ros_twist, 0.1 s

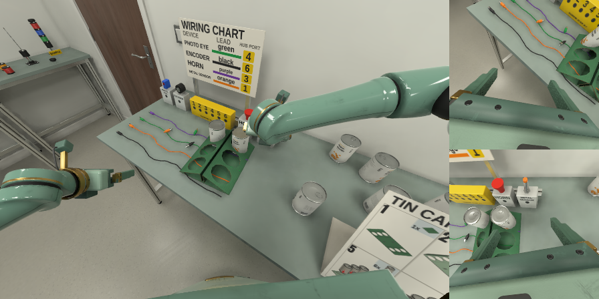R 506 -181 1078, 62 -24 -74, -35 -94 0, 105. L 435 311 1020, 67 -7 -74, -10 -100 0, 106. Base. Camera 120 -10 1448, 66 -6 -75, -10 -100 0

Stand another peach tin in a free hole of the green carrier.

right_twist: {linear: {x: 0.000, y: 0.000, z: 0.000}, angular: {x: 0.00, y: 0.00, z: 0.00}}
right_gripper: {position: 0.105}
left_twist: {linear: {x: 0.000, y: 0.000, z: 0.000}, angular: {x: 0.00, y: 0.00, z: 0.00}}
left_gripper: {position: 0.106}
cmd_vel: {linear: {x: -0.025, y: -0.077}, angular: {z: 0.17}}
